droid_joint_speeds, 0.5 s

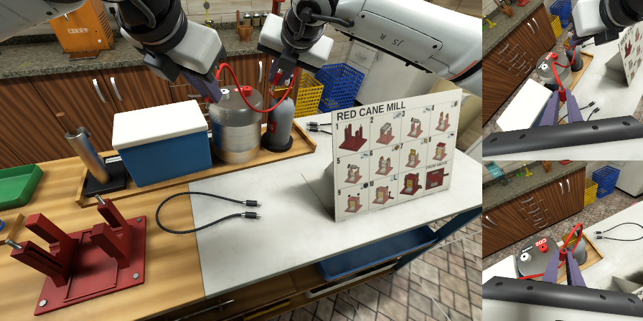R joints 97 30 -79 85 -121 81 81, 676 -146 304, 68 -1 -73, -32 -90 -28, 17. L joints 102 26 -74 102 -106 84 39, 548 19 334, 57 -25 -78, -56 -82 -14, 17. Torso joints 334. Base. Head -5 44. Camera 152 -7 526, 72 -6 -70, -9 -100 0

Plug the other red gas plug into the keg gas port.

[-0.08, 0.05, -0.21, -0.13, -0.46, -0.54, -0.58, 1.00, 0.00, 0.01, 0.09, -0.17, -0.05, -0.10, 0.14, 1.00, 0.000, 0.000, 0.000, 0.000, 0.00, 0.00]
